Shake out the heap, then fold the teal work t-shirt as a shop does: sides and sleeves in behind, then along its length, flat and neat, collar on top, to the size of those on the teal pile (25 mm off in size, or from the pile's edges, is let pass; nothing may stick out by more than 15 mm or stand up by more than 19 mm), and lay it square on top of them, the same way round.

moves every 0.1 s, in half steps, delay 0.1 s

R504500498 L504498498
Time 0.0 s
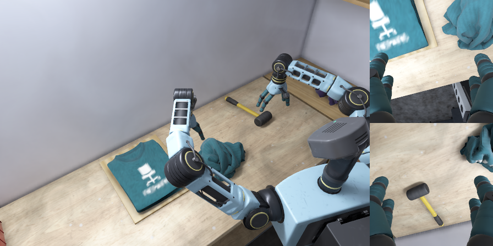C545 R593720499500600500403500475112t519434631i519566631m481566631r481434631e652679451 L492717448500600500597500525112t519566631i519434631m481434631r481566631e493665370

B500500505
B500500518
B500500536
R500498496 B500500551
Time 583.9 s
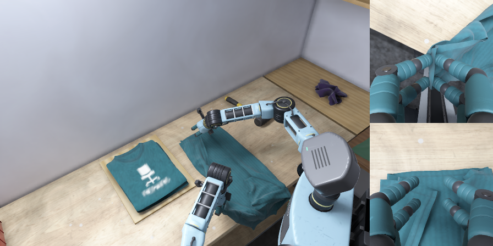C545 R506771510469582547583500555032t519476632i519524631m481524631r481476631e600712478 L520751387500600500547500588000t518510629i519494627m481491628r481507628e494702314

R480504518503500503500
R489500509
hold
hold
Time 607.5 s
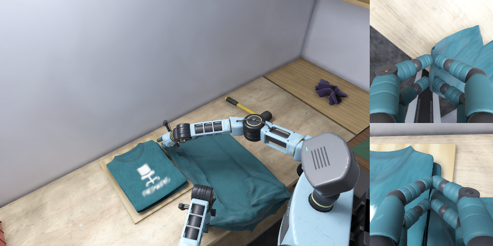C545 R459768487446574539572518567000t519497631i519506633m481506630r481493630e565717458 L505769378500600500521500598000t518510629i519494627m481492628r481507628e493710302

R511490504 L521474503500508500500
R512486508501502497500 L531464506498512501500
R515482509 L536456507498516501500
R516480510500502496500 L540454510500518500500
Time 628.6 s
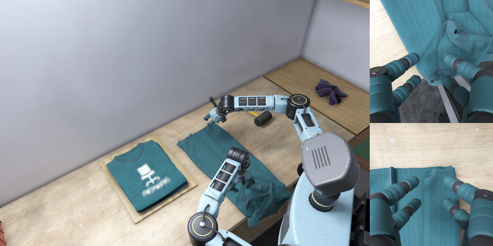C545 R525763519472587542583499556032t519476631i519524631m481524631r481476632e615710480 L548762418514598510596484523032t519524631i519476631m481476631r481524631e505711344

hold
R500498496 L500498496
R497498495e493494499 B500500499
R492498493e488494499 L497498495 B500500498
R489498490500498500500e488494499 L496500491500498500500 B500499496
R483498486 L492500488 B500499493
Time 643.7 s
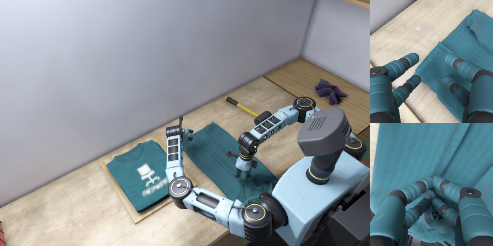C545 R554779439493599486547516587000t518498631i519507632m481507631r481492631e624716481 L486766498513574566598500480032t519524631i519476631m481476631r481524631e489723385

R505500520467480515500
R507500519469480514500
R507502519469480514500
R507506519468480512500
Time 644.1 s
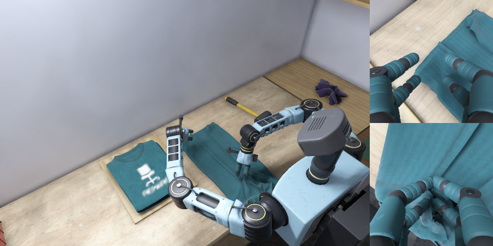C545 R554778442488594467535535587000t518498631i519507632m481507631r481492631e633720483 L486766498513574566598500480032t519524631i519476631m481476631r481524631e489723385

R504508518467480511500
R505512515467480509500
R505514515467480509500
R505516515468480508500
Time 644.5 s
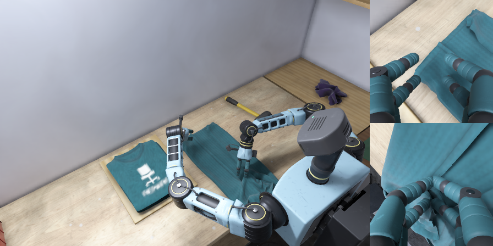C545 R555780445487585449522553582000t518498631i519507632m481507631r481492631e637725483 L486766498513574566598500480032t519524631i519476631m481476631r481524631e489723385

R504514514472482506500
R504512509478486506500
R503508505486490504500
hold
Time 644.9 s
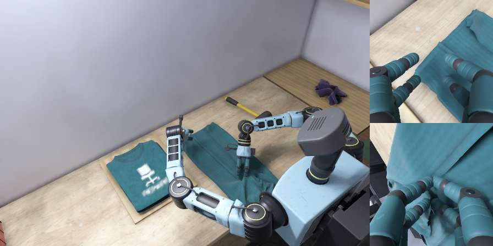C545 R555782447490576435512565575000t518498631i519507632m481507631r481492631e637730482 L486766498513574565598500480032t519524631i519476631m481476631r481524631e489723385

R503500501
hold
R502500499500500500500
hold
hold
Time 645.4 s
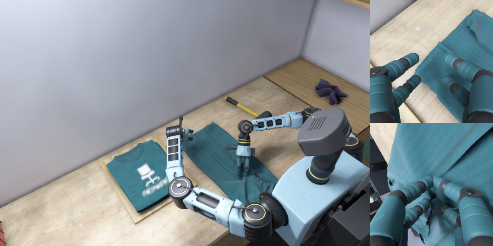C545 R556782447490574434511567574000t518498631i519507632m481507631r481492631e637731481 L486766498513574566598500480032t519524631i519476631m481476631r481524631e489723385

hold
hold
hold
hold
hold
hold
hold
hold
Rm500465475
hold
hold
hold
hold
hold
hold
hold
hold
hold
Rr500536475
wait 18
Ri500465474r500536475
R502498499t500518489i500472482m500473483r500529483
Rt500504496i500488493m500489494r500513494
Rt500494499i500500498m500501499r500501499
Rt500494500i500502499m500503500r500499499
hold
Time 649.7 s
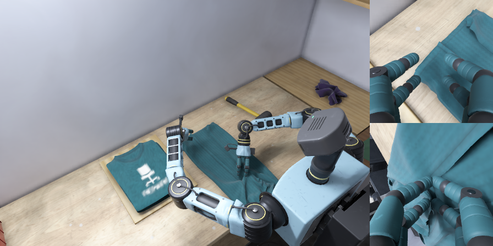C545 R556782447490574434511567574000t518495631i519507631m481508631r481492632e637731481 L486766498513574566598500480032t519524631i519476631m481476631r481524631e489723385

Rt500496500i500503500m500503500r500498499
R502498499m500502500r500498500
Rt500498500
hold
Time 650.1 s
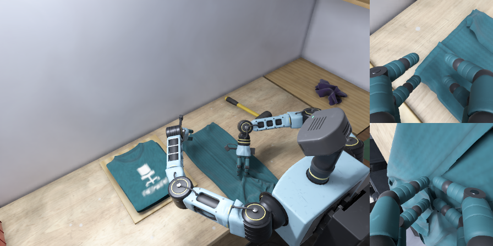C545 R556782447490574434511567574004t518490631i519510631m481511631r481490631e637731481 L486766498513574566598500480032t519524631i519476631m481476631r481524631e489723385

Rt500498500i500503500m500502500r500498500
R502496499r500498500
Rt500496500i500504500m500504500r500496500
R503494501i500503500
R503496503t500496500i500504500m500504500r500496500
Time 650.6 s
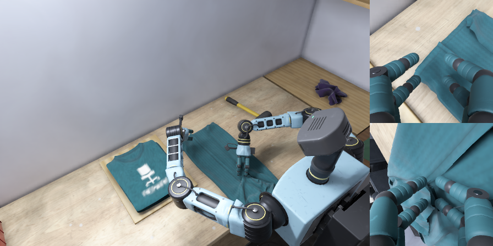C545 R556782447490574434511567574011t518486631i519514631m481514631r481487631e637731481 L486766498513574566598500480032t519524631i519476631m481476631r481524631e489723385

R502496504
R503496505t500498500i500503500m500503500r500497500
R502496508
R503496512t500498500i500502500m500502500r500498500
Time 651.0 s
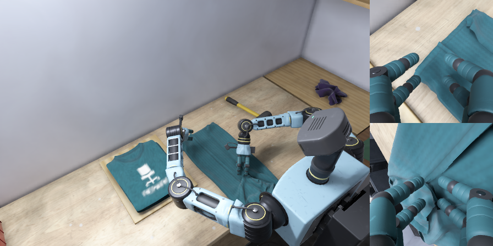C545 R556781448490574434511567574018t518483631i519517631m481517631r481483631e637731481 L486766498513574566598500480032t519524631i519476631m481476631r481524631e489723385

R505496515
R506496517t500498500i500502500m500502500r500498500
R504494518
R504494518t500499500
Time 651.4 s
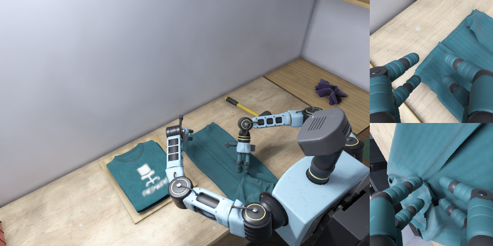C545 R556781451490574434511567574022t518481631i519519631m481519631r481481631e637731481 L486766498513574566598500480032t519524631i519476631m481476631r481524631e489723385

R504490518507502497500r500499500
R505486515513506494500t500499500i500501500m500501500r500499500
R504478514520508491500
R503470512522510490500t500499500i500501500r500499500
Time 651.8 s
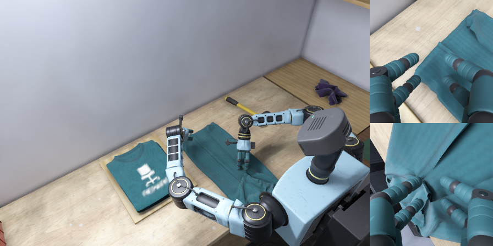C545 R557779454491577437513564576024t518480631i519520631m481520631r481480631e638729482 L486766498513574565598500480032t519524631i519476631m481476631r481524631e489723385

R502468510525510488500
R503466505525510488500
R501468502526510490500
R501470497525512493500
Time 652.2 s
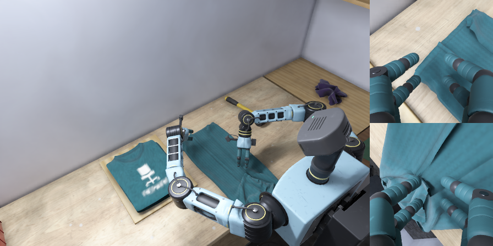C545 R557774456493586449522551583025t518479631i519521631m481520631r481479631e638724483 L486766498513574566598500480032t519524631i519476631m481476631r481524631e489723385

R499474494525512493500
R500476491525514493500e493464503
R499476489525514493500
R499476489525514493500
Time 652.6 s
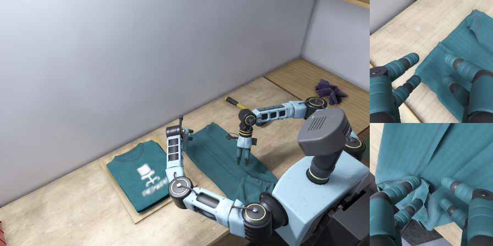C545 R557770456493592463530538588025t518479631i519521631m481520631r481479631e637718484 L486766498513574565598500480032t519524631i519476631m481476631r481524631e489723385

R498476486525512493500
R497478484525512493500
R495478480525512493500
R497480479523512494500
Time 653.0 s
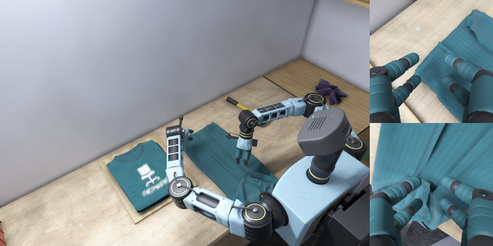C545 R556767454495597477538523589025t518479631i519521631m481520631r481479631e634713484 L486766498513574565598500480032t519524631i519476631m481476631r481524631e489723385

R497482479522512494500
R497484479520510495500
R498488481515508495500
R499490483514506496500
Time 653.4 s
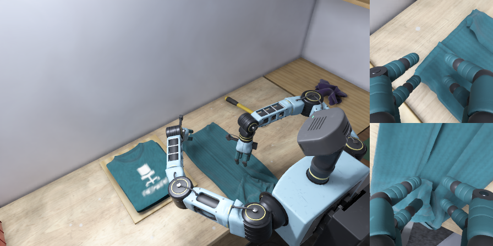C545 R555764451498599489545511589025t518479631i519521631m481520631r481479631e629708483 L486766498513574566598500480032t519524631i519476631m481476631r481524631e489723385

R499494487
R500494491506502499500
hold
hold
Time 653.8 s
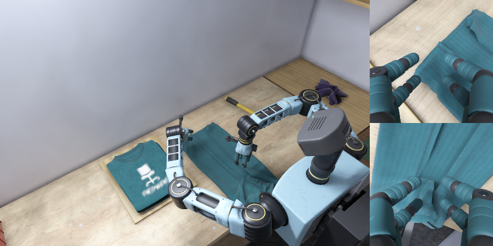C545 R555763449499600494547505588025t518479631i519521631m481520631r481479631e626706482 L486766498513574566598500480032t519524631i519476631m481476631r481524631e489723385

hold
R502498504 L502498499
R501498511502500504500m500501500
R500496524503500507500 L503496501502500499500
R500494538505498511500t500499500i500501500r500499500 L501496502t500501500m500499500r500501500
